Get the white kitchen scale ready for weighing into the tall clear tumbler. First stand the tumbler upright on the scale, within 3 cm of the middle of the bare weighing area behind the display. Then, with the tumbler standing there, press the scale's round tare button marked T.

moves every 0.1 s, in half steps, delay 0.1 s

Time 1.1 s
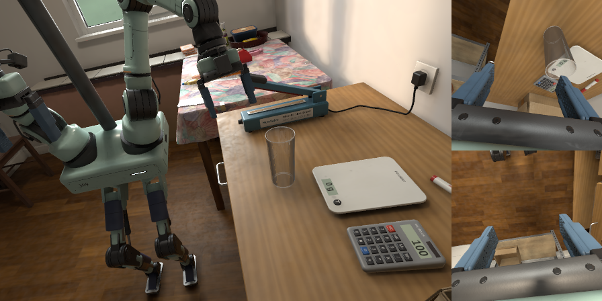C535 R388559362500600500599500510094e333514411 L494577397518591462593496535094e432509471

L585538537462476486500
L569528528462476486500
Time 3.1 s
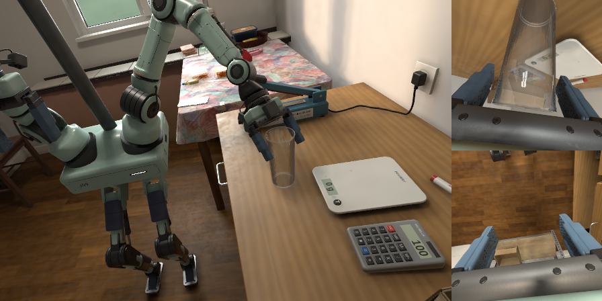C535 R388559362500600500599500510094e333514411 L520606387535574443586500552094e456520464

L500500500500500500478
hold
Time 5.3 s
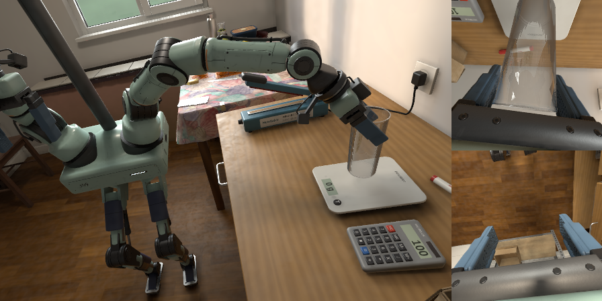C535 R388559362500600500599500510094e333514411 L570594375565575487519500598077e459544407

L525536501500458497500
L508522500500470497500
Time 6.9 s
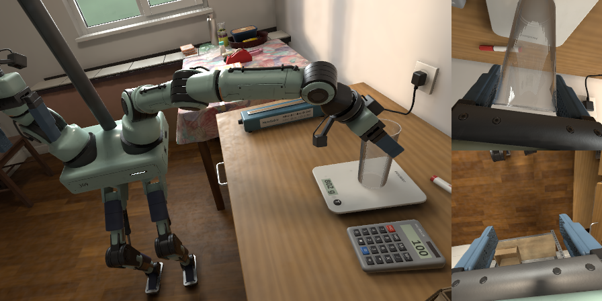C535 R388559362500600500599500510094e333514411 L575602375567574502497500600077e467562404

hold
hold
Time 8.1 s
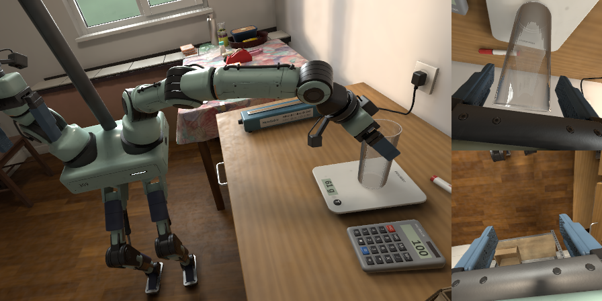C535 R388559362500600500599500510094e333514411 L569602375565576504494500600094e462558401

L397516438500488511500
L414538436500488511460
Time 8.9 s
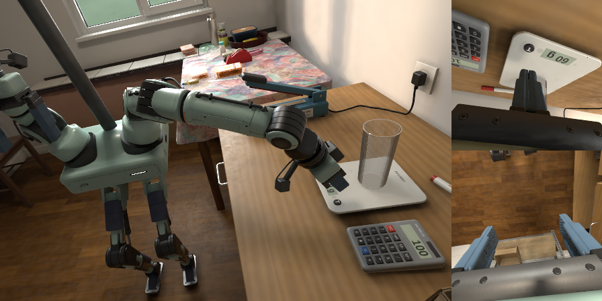C535 R388559362500600500599500510094e333514411 L546620362553584511480500598000e450561391

L499524501
L500508500500498503500
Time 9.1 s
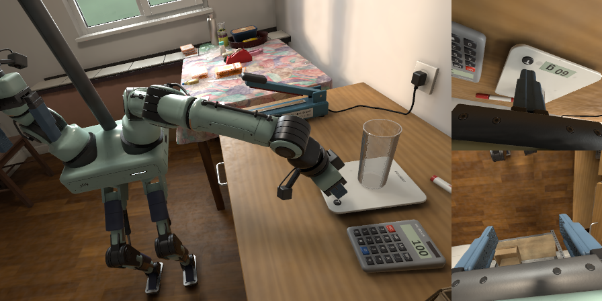C535 R388559362500600500599500510094e333514411 L546625361550586512476500597000e452565391

hold
L500500500
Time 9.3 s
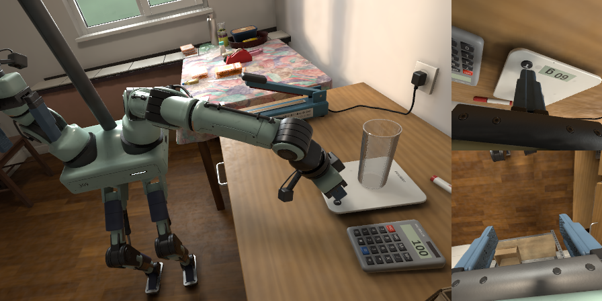C535 R388559362500600500599500510094e333514411 L546626362549587512476500597000e453565391

hold
L501502501
L500504500
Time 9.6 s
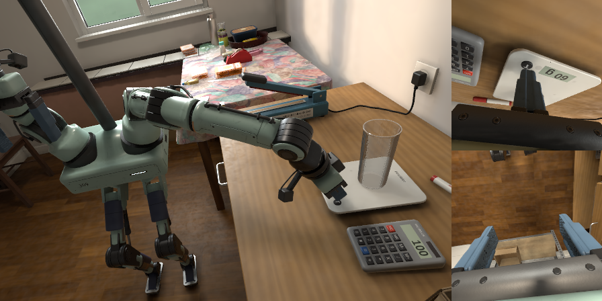C535 R388559362500600500599500510094e333514411 L546627362548587513475500597000e453566391

L500508500
L500512500
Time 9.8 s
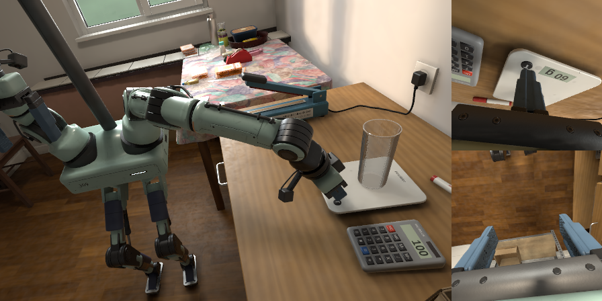C535 R388559362500600500599500510094e333514411 L546627362548587512475500597000e453566391

L500512500
L500512500
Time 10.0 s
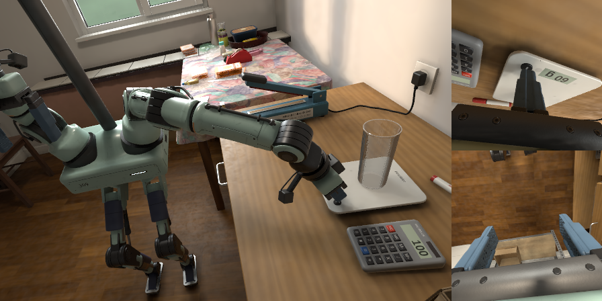C535 R388559362500600500599500510094e333514411 L546628362548587512476500597000e453566391

L500512500
L500512500
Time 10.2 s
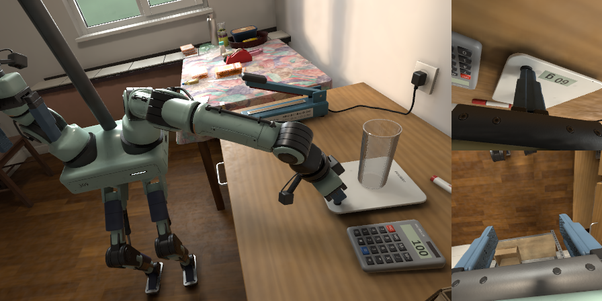C535 R388559362500600500599500510094e333514411 L546629362548587513475500597000e453567391

L500514500
L500500500
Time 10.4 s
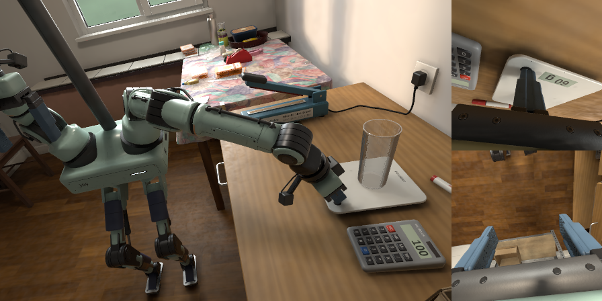C535 R388559362500600500599500510094e333514411 L546629362549586512476500597000e453567391

hold
hold
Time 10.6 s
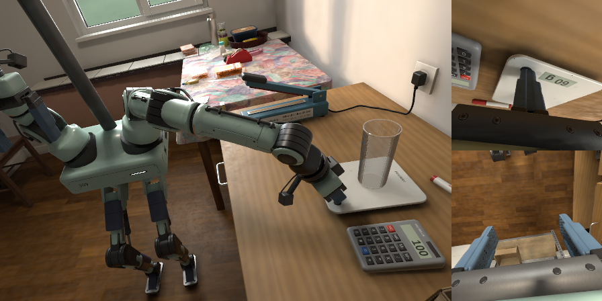C535 R388559362500600500599500510094e333514411 L546629362549586512475500597000e453567391

hold
hold
hold
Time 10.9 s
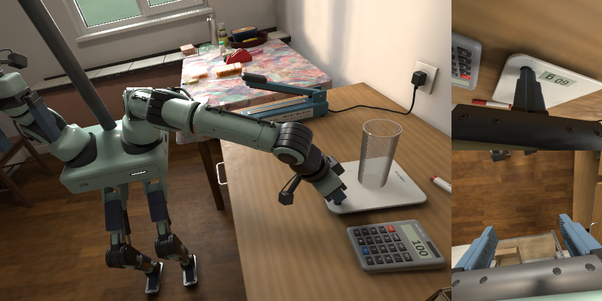C535 R388559362500600500599500510094e333514411 L546629362548587512475500597000e453567391

L500480500
L499456499
L492420497
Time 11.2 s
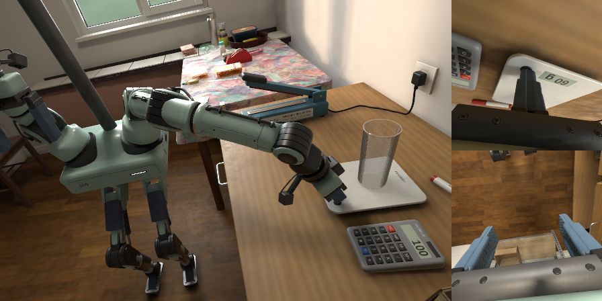C535 R388559362500600500599500510094e333514411 L546629362548587513475500597000e453566391

L482396495500500500540
L469382491500500500540
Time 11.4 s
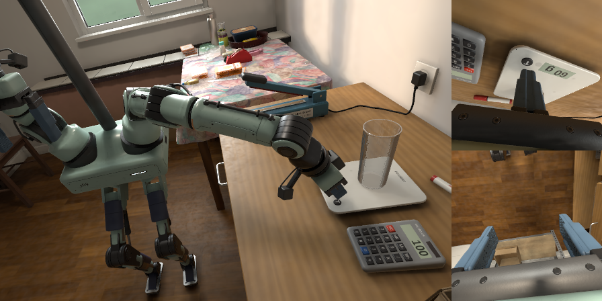C535 R388559362500600500599500510094e333514411 L546623361548587513476500597000e453564391

L456382489500500500540
L448388486500500500540
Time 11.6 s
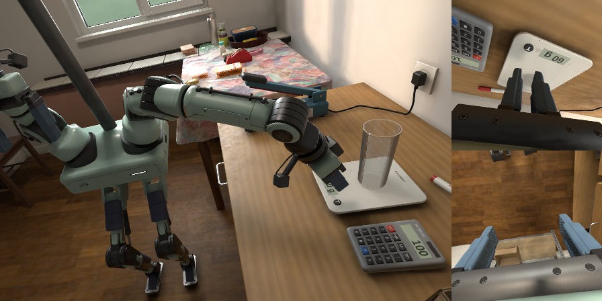C535 R388559362500600500599500510094e333514411 L543613361548587512476500597033e451558392

L447396487500500500540
L452414488500500500523
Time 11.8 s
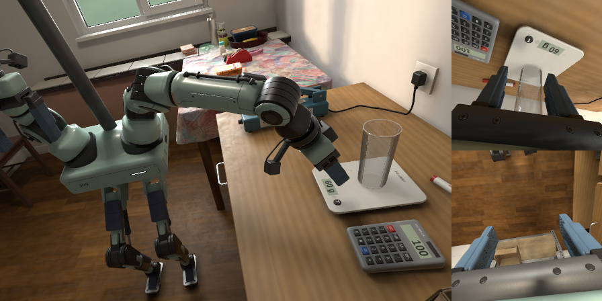C535 R388559362500600500599500510094e333514411 L539603360548587512476500597071e447552393

L461434491
L476460495
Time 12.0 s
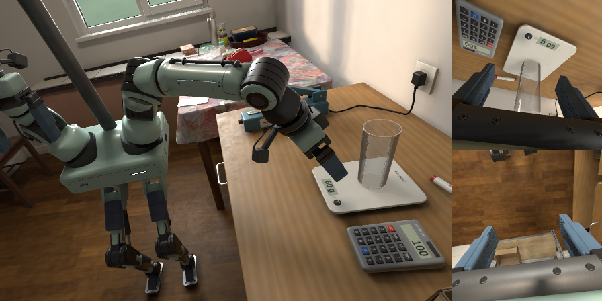C535 R388559362500600500599500510094e333514411 L534594359549587512476500597094e444548394

hold
hold
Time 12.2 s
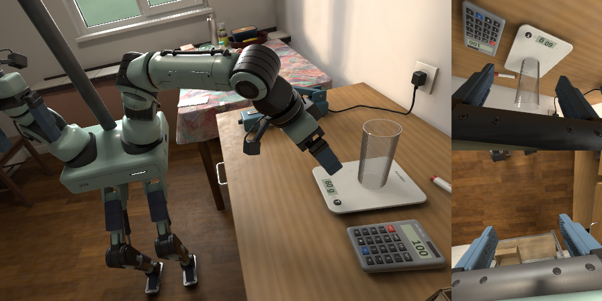C535 R388559362500600500599500510094e333514411 L532590358548587512476500597094e442545394

L500500500
hold
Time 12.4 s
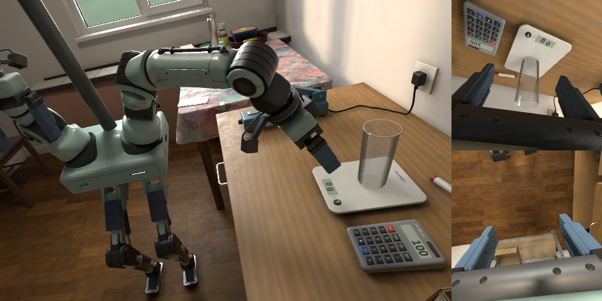C535 R388559362500600500599500510094e333514411 L531589358548587512476500597094e442545394

hold
hold
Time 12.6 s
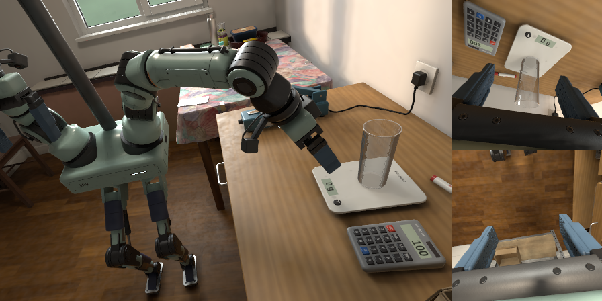C535 R388559362500600500599500510094e333514411 L531589358548587512476500597094e442545394

hold
hold
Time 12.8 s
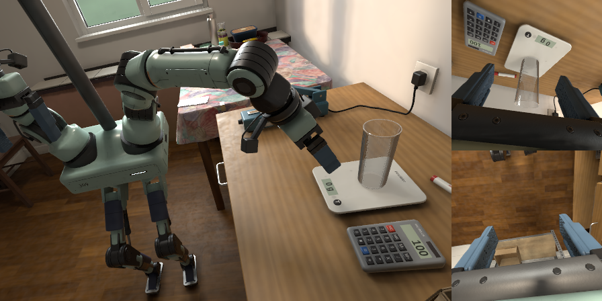C535 R388559362500600500599500510094e333514411 L531589358548587512476500597094e442545394

hold
hold
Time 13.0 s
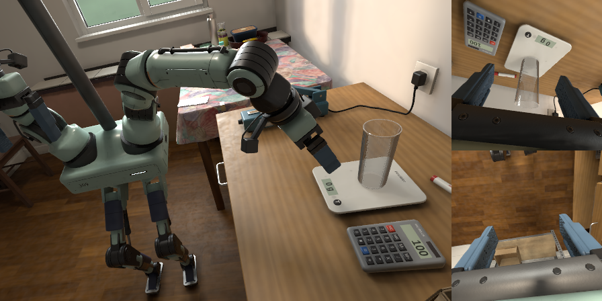C535 R388559362500600500599500510094e333514411 L531589358548587512476500597094e442545394

done
